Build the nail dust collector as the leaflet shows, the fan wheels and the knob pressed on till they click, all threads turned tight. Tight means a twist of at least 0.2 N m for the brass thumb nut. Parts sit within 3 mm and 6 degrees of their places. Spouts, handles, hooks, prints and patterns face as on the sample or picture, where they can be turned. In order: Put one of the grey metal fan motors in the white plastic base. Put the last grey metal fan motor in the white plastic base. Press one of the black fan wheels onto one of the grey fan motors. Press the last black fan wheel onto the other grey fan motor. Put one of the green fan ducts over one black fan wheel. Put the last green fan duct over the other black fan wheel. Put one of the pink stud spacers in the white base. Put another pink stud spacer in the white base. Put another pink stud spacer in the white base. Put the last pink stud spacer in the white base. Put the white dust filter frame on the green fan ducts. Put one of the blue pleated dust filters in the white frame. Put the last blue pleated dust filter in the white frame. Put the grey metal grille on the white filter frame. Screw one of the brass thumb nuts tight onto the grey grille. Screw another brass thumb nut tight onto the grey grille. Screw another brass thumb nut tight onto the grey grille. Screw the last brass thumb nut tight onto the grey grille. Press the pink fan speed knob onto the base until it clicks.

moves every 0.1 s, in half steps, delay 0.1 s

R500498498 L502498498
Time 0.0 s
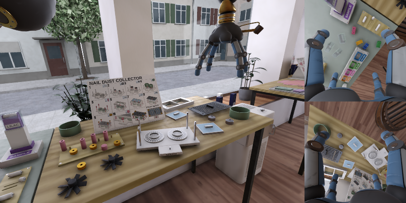C517 R574516411500600500401500485195t500390679i609500679m500609679r391500679e647453335 L346529335500600500599500515195t500610679i610500679m500390679r390500679e448470319

B502499502
B507496507
R502500498 B514492515
B522488523
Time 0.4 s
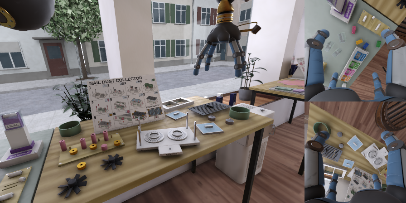C517 R572516413500600500401500484195t500390679i609500679m500609679r391500679e646453338 L345529334500600500599500516195t500610679i610500679m500390679r390500679e448470319

B528484529
B533481533
B537479537
B540479541
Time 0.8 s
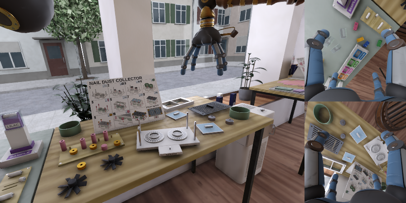C517 R560517430500600500403500475195t500390679i609500679m500609679r391500679e641453359 L341530331500600500597500525195t500610679i610500679m500390679r390500679e445469324

L501498494 B541478543
B541478544
B541478543
B539479540
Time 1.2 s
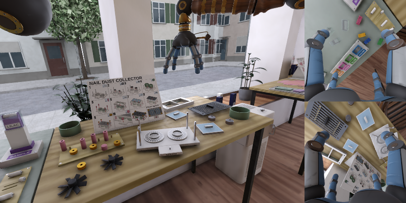C517 R539516451500600500407500462195t500390679i609500679m500609679r391500679e629453390 L335529323500600500593500538195t500610679i610500679m500390679r390500679e439470330

B535481536
B530484531
B524486525
B517490519
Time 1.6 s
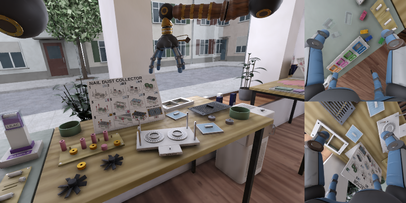C517 R521517466500600500412500453195t500390679i609500679m500609679r391500679e616453416 L331530318500600500588500547195t500610679i610500679m500390679r390500679e433470335

B510494512
hold
hold
hold
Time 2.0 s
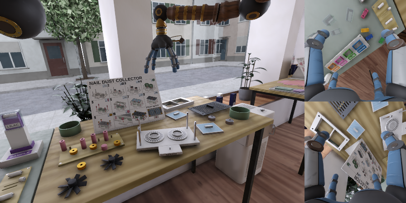C517 R515517469500600500413500450195t500390679i609500679m500609679r391500679e611453425 L330529315500600500587500550195t500610679i610500679m500390679r390500679e431470337

hold
hold
hold
hold
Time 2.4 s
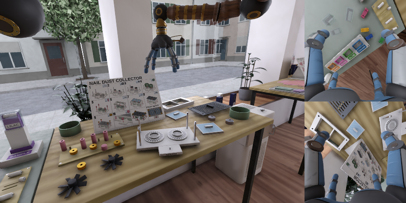C517 R515516468500600500413500450195t500390679i609500679m500609679r391500679e610453425 L330530315500600500587500550195t500610679i610500679m500390679r390500679e431470337

hold
hold
hold
hold
